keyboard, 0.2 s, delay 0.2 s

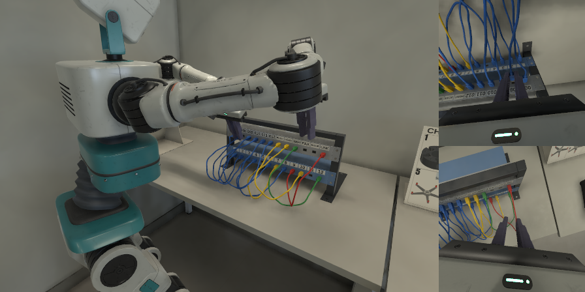R 282 250 748, 23 97 12, 48 0 -88, 23. L 81 350 1009, 30 86 41, -80 0 59, 13. Base. Camera 530, 0 36 93, 100 0 0

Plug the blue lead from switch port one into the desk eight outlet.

L> d3 w3 x13
